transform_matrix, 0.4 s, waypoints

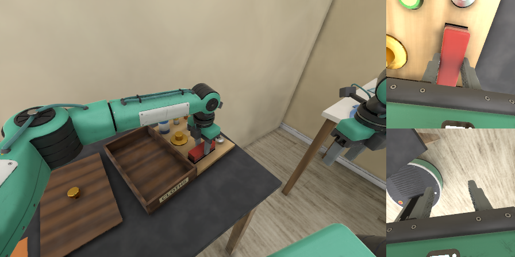R 279 -493 173, 1 1 -100, -12 -99 -1, 60. L 537 -217 56, 0 0 -100, -93 -37 0, 35. Base. Head -20 40. Camera 133 -33 525, 72 -26 -65, -35 -94 0
right matrix: 0.992 -0.122 0.013 0.279 -0.122 -0.993 0.007 -0.493 0.012 -0.008 -1.000 0.173; gripper: 0.060
left matrix: 0.374 -0.927 0.002 0.537 -0.927 -0.374 -0.005 -0.217 0.005 0.000 -1.000 0.056; gripper: 0.035
base: 0.000 0.000 0.000
head: -0.352 0.701

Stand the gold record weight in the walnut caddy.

left matrix: 0.374 -0.927 0.002 0.537 -0.927 -0.374 -0.005 -0.217 0.005 0.000 -1.000 0.052; gripper: 0.031
head: -0.352 0.703
